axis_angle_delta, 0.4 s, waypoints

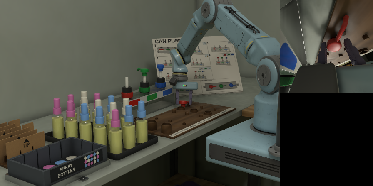R 615 -202 813, -11 18 -98, -82 -57 -1, 42. Base. Camera -595 1309 1298, 67 -71 -22, -73 -69 -2

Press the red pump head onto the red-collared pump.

position: 0.1 -0.1 0.1; rotation: -0.49 -0.85 0.19 0.1; gripper: 2.6
base: 0.0 0.0 0.0
